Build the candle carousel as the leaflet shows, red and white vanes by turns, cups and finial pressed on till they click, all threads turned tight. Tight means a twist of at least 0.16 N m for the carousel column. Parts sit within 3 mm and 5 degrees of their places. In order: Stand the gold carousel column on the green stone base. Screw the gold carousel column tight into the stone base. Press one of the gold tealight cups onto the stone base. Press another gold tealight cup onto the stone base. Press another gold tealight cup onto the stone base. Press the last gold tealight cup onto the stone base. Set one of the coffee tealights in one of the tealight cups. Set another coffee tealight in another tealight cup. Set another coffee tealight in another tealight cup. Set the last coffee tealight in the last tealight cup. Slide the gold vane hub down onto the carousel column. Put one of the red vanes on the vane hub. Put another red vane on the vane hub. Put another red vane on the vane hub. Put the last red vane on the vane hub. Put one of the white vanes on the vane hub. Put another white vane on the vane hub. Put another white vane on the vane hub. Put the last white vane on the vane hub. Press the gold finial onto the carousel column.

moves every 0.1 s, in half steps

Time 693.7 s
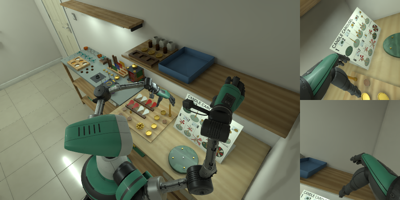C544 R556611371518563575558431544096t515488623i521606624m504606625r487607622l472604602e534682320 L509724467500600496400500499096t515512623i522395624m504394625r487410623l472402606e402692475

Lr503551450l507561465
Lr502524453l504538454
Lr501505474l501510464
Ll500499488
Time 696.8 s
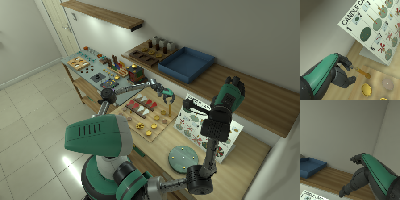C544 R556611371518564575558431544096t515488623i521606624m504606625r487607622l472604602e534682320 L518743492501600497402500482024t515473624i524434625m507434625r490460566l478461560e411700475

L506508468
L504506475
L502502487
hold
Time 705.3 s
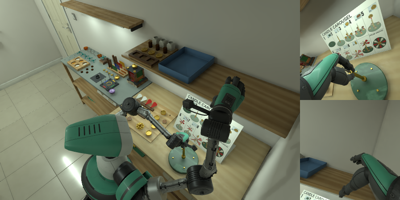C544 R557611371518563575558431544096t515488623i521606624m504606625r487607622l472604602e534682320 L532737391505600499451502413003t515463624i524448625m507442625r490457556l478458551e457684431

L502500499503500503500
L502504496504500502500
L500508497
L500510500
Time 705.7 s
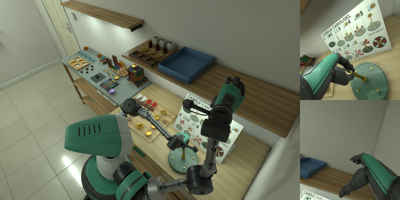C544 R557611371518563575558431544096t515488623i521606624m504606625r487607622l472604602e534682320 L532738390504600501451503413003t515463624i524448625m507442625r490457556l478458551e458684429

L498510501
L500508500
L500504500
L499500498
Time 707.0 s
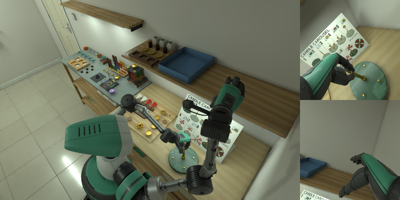C544 R556611371518563575558431544096t515488623i521606624m504606625r487607622l472604602e534682320 L532741390502600498408501461004t516464624i524448625m506443625r490457556l478458551e453690444

L501498507500604500500e459540571
L501500507498604501500
L502500506498602501500
L504500507497600500500t498484494i499504498m499510495
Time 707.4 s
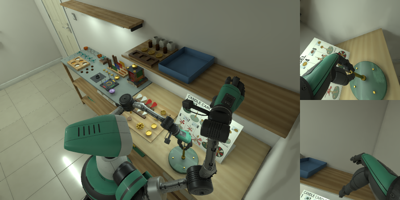C544 R556611371518563575558431544096t515488623i521606624m504606625r487607622l472604602e534682320 L532741390499600497406500535004t516464624i524447625m506443625r490457556l478458551e446700456

L504500507499600498500
L504502505500602500500e524540482
L505502503500604500500
L505502503500604500500
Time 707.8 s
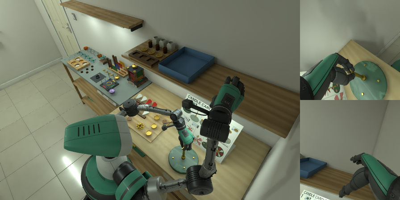C544 R556611371518563575558431544096t515488623i521606624m504606625r487607622l472604602e534682320 L532741390497600498455500589004t517463624i524446625m506443625r490457556l478458551e451709453

L504502502500602503500e555498423
L503504500500590503500t496485494i498507497m500510495e551466418
L503502500500572500500e539458423
L501502502500544500500
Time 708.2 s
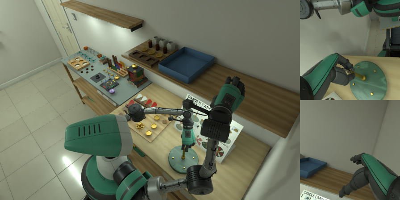C544 R556611371518563575558431544096t515488623i521606624m504606625r487607622l472604602e534682320 L532741390496600500513501599004t517463624i524446625m506443625r490457556l478458551e461706438

hold
hold
hold
L501498502500500500500t495485495i498506498m500510496
hold
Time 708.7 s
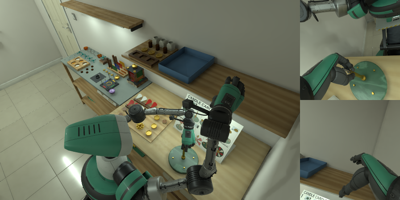C544 R556611371518563575558431544096t515488623i521606624m504606625r487607622l472604602e534682320 L532741391496600500516501599004t517463624i524446625m506442625r490457556l478458551e462705435

L500500500
hold
L500498500500500500500
hold
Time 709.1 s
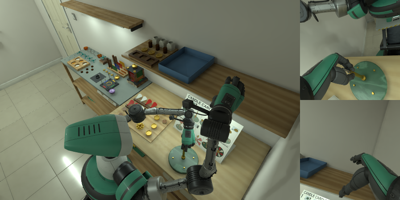C544 R556611371518563575558431544096t515488623i521606624m504606625r487607622l472604602e534682320 L532740391497600499516501599004t516463624i524446625m507442625r490457556l478458551e462705435

hold
hold
L502502499501488502500t497489496i498505498m499508496
L503504500503474500500t499496499i499502500m500503499
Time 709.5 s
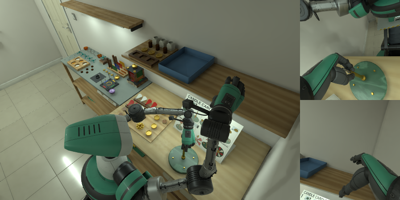C544 R556611371518563575558431544096t515488623i521606624m504606625r487607622l472604602e534682320 L532741391496600500510501599004t516463624i524446625m506442625r490457556l478458551e462705436

L503504500503454500500t500501500i500499500m500499500
L504504502501436502500t500501500i500498500m500499500e458490564
L504502502500414500500t500502500i500498500m500498500
L503500500499400498500t500502500i500498500m500498500
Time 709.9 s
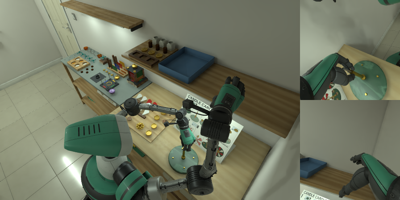C544 R557611371518563575558431544096t515488623i521606624m504606625r487607622l472604602e534682320 L532741391496600499460499591010t515466625i525442626m507440626r490457556l478458551e454703448

L500498500499396498500t500503500i500498499m500497500e439434549
L498498501499400498500m500499500
L497498500499404498500
L497498497499406498500e473396463
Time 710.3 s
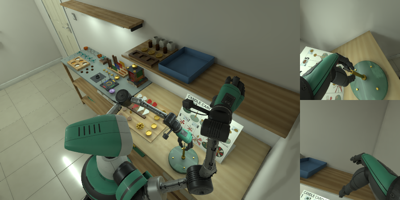C544 R556611371518563575558431544096t515488623i521606624m504606625r487607622l472604602e534682320 L532741391498600497409500541014t515468625i525440625m507438626r490457556l478458551e444687454

L499496496498404501500
L500496497498402501500i499499501r500501502l500501501
L499500498500400500500r500502506l501502505
L500500500500396500500i499499500r500502504l501501504e529476427
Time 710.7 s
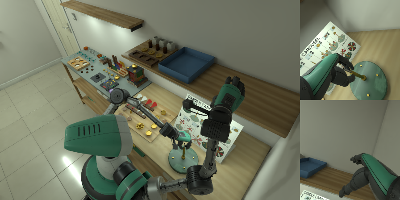C544 R556611371518563575558431544096t515488623i521606624m504606625r487607622l472604602e534682320 L532741391501600497404500471015t515468625i524439626m507438626r490458559l478460554e442669439

L500500500500392500500l501501503e553524448
L500500497500392500500r500502503l500500502e569560460
L500500497500398500500t500499500e572574461
L499500498500412503500l500500502e560574463
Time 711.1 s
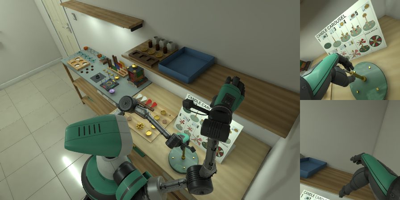C544 R557611371518564575558431544096t515488623i521606624m504606625r487607622l472604602e534682320 L532740391504600498450500413016t515469625i524439625m507438626r490460563l478460556e454678429

L499500498500434503500t500498499r500500502e546564467
L496502498500466503500l501500501
Lt500498499r500499501l501500501
hold
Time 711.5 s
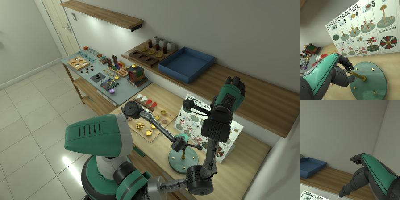C544 R557611371518563575558431544096t515488623i521606624m504606625r487607622l472604602e534682320 L532741391503600499470500405015t515468624i524439625m507438626r490460564l479460558e460686425

Lt500498500
hold
L500500500t500499500i500501500m500502500r500500502l500501502
Lt500501500i500504500m500506500
L500500500500502500500
L500500500500506500500i500504500m500506500
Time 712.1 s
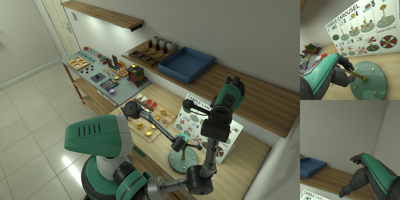C544 R556611371518563575558431544096t515488623i521606624m504606625r487607622l472604602e534682320 L532741391503600499469500405012t515469624i524442625m507443626r490460566l478461560e460686425

L500500500500508500500i500504500m500506500
L500500500500512500500i500504500m500501499
L500500500500520500500i500505500e496508522
L499500498500540500500t500497500i500501500m499503499e492516542
